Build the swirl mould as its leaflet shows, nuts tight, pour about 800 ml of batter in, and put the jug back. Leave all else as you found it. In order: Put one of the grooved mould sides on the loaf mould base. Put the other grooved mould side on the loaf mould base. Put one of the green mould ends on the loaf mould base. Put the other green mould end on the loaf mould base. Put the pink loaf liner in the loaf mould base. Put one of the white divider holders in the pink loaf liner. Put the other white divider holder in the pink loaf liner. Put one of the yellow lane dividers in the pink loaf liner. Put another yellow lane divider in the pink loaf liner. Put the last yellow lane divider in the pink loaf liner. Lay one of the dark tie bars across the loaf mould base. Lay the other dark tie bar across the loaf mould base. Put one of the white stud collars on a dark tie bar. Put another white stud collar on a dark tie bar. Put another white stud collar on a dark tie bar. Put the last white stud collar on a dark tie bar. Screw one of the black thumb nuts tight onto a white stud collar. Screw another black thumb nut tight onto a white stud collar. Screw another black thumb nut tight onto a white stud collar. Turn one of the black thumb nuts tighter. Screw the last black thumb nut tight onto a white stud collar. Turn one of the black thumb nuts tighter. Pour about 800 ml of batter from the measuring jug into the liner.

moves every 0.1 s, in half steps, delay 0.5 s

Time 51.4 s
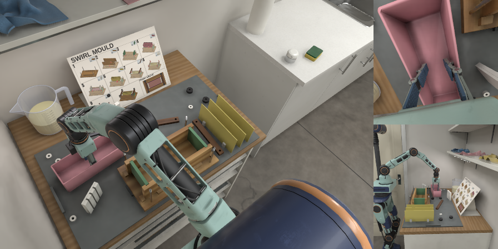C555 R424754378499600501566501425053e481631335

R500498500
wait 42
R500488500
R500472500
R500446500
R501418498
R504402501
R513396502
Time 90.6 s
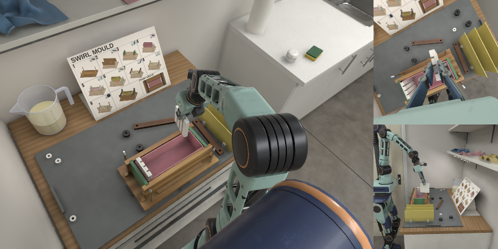C555 R517699398484593532589500546015e539590303

R500514500
hold
hold
R501502498
R504506498502502501500
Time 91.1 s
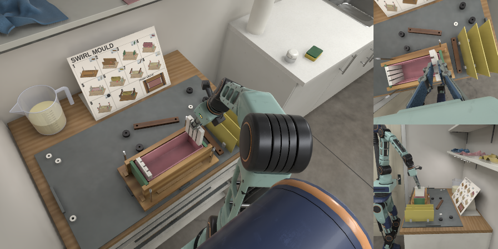C555 R528707394479594528580500560015e542590303

R504510498
R503512500
R500524500
R500534500
R500544500
R500548500
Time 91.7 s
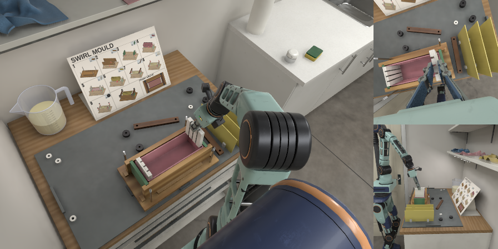C555 R528710394479593529581500559015e542590305

R500546500
R500542500
R503532502
R505522504
R503516502
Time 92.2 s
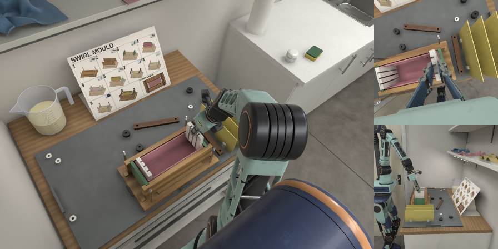C555 R528719394479594529581500559015e543592312

R503514502e510506513
R503510502e508504509
Re505502504
hold
hold
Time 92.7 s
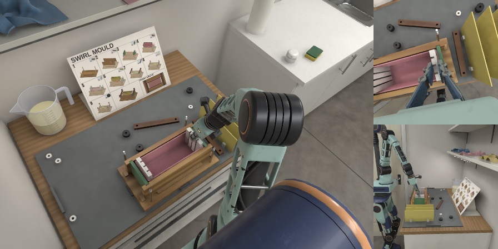C555 R529727394479594528581500559015e544594318

R503504502501500498515
hold
hold
hold
hold
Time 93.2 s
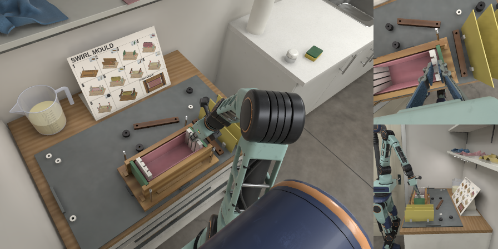C555 R529728394479594528581500559015e545594320

hold
R500484500
R500466500
R505446504498500499500
R512436511494500498496
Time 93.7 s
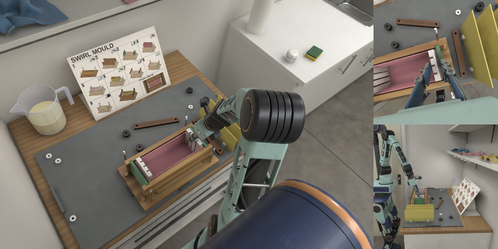C555 R529729394480594529581499559030e545594320

R531450533488500493500
R552474554483500490500
R567496567478498486500
R572506571476498485500
R572512571478500483500
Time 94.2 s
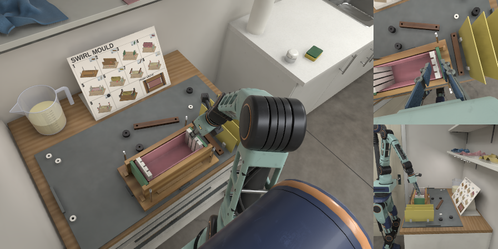C555 R530720395480594528581499559030e544593315

R565518566479500484500
R549532549484500488500
R531544533490500493500
R514540515
R506530505
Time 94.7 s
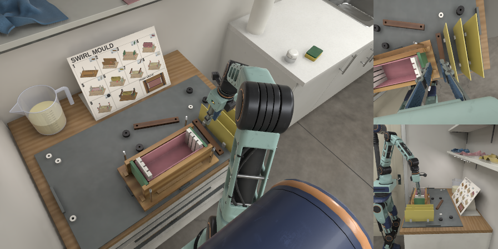C555 R547716412492599508580502560026e544601333

R501518498
R498506499501500498500
hold
hold
R500512500
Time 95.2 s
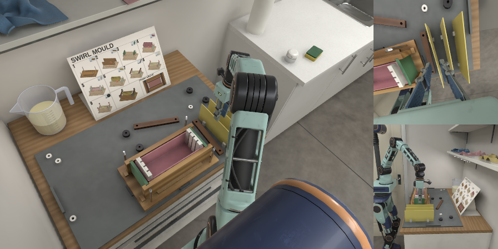C555 R555725420497600498580503559026e545610346

R500526500499500502500
R500534500
R499534502
R498532499
R500524500
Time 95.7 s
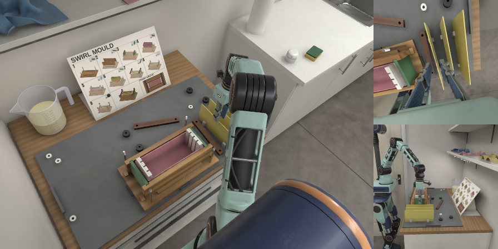C555 R555727420498600499580502559026e545611347

R500514500
R500504500
hold
R500500500500500500474
R500500500
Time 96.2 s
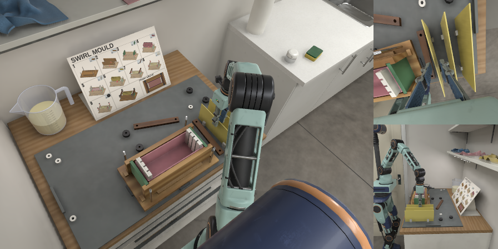C555 R555735420497600498580503559026e546614350

hold
hold
hold
hold
hold
hold
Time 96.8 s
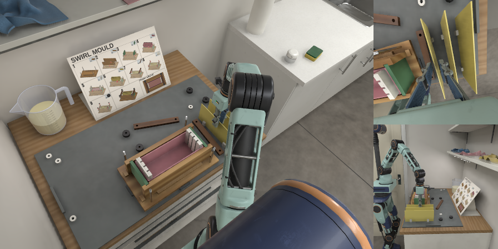C555 R555736420497600498580503559017e546615351

R500482500
R500460500
R500430500
R498410499
R494398495500506500500
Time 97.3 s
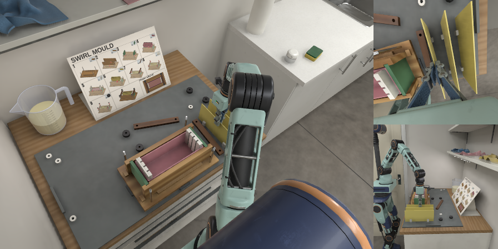C555 R555736420497600498580503559002e546615351

R484396488500514500500
R468406476500526500500
R452418467498538499500
R439444457498548499500
R433466453498554499500
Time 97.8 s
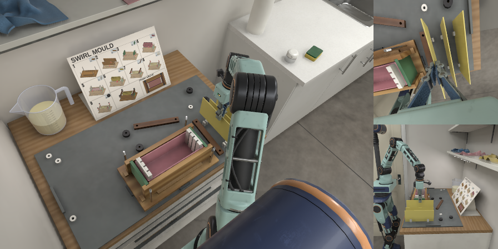C555 R555723420497600499580503559002e545609345

R431478451498558499500
R433484453498558499500
R430486450498560499500
R431486451498558499500
R431484451499556502500
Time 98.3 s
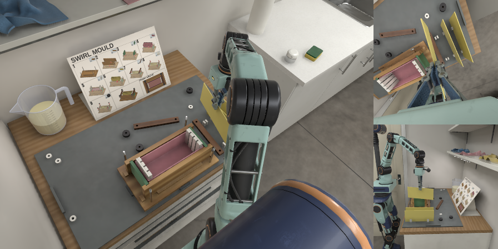C555 R545700413497600500594502534002e539599331

R430486450499558502500
R430486450498560499500
R431486451498558499500
R433492455500556500500
R438504456500552500500
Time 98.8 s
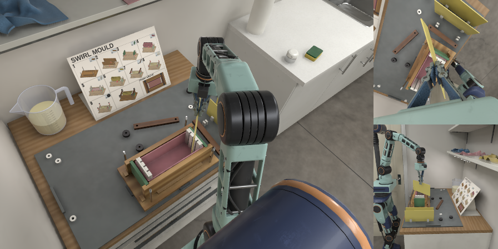C555 R526695400499600501598501481002e534594317

R455528469498538499500
R474548481497522500500
R490550493499510502500
R498536499
R500518500
